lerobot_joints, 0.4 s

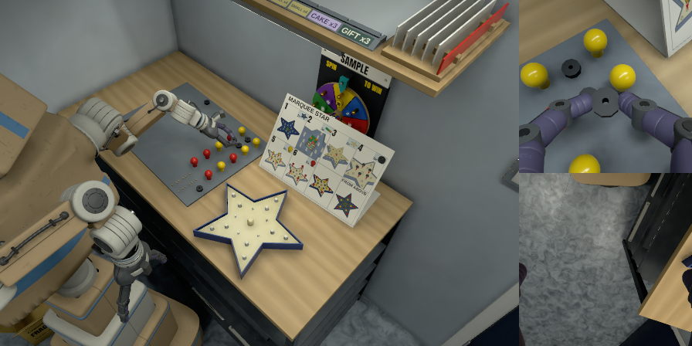R joints 129 -8 -99 79 -84 40 86, 346 -21 318, 0 0 -100, 0 100 0, 126, tips 0 -74 146, 0 74 147. L joints -25 21 75 111 -72 -42 152, 207 670 78, 55 43 -72, 60 -80 -2, 18, tips 0 17 145, 0 -17 146. Torso joints 581. Base. Camera 718 -253 1158, -25 58 -77, 91 41 1
{"right_j1.pos": 128.6, "right_j2.pos": -7.8, "right_j3.pos": -99.2, "right_j4.pos": 78.7, "right_j5.pos": -83.6, "right_j6.pos": 39.9, "right_j7.pos": 85.6, "right_grip.pos": 100, "right_thumb_x.pos": 0.0, "right_thumb_y.pos": -74.4, "right_thumb_z.pos": 146.1, "right_index_x.pos": 0.0, "right_index_y.pos": 73.6, "right_index_z.pos": 146.7, "left_j1.pos": -25.0, "left_j2.pos": 21.1, "left_j3.pos": 74.6, "left_j4.pos": 111.3, "left_j5.pos": -72.3, "left_j6.pos": -41.9, "left_j7.pos": 151.6, "left_grip.pos": 14, "left_thumb_x.pos": 0.0, "left_thumb_y.pos": 17.4, "left_thumb_z.pos": 145.3, "left_index_x.pos": 0.0, "left_index_y.pos": -16.7, "left_index_z.pos": 146.1, "t1.pos": 581.3, "forward.pos": 0.0, "left.pos": 0.0, "turn_left.pos": 0.0}

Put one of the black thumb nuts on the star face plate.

{"right_j1.pos": 128.6, "right_j2.pos": -7.8, "right_j3.pos": -99.3, "right_j4.pos": 78.7, "right_j5.pos": -83.6, "right_j6.pos": 39.9, "right_j7.pos": 85.6, "right_grip.pos": 100, "right_thumb_x.pos": 0.0, "right_thumb_y.pos": -74.4, "right_thumb_z.pos": 146.1, "right_index_x.pos": 0.0, "right_index_y.pos": 73.6, "right_index_z.pos": 146.8, "left_j1.pos": -27.1, "left_j2.pos": 31.0, "left_j3.pos": 59.3, "left_j4.pos": 110.6, "left_j5.pos": -72.3, "left_j6.pos": -26.6, "left_j7.pos": 147.2, "left_grip.pos": 2, "left_thumb_x.pos": 0.0, "left_thumb_y.pos": 6.5, "left_thumb_z.pos": 141.1, "left_index_x.pos": 0.0, "left_index_y.pos": 1.2, "left_index_z.pos": 139.1, "t1.pos": 581.3, "forward.pos": -0.1, "left.pos": 0.2, "turn_left.pos": 0.0}
